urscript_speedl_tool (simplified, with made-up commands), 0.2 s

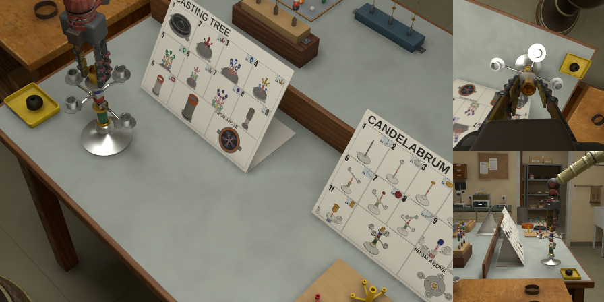R -305 1140 1139, 0 100 1, -91 -1 41, 40. Camera 1382, 1 78 62, 100 -1 0

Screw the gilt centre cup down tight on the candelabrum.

speedl(in_tool([0.000, -0.001, -0.003, 0.00, 0.00, 0.00]), a=5)
rq_move(229)
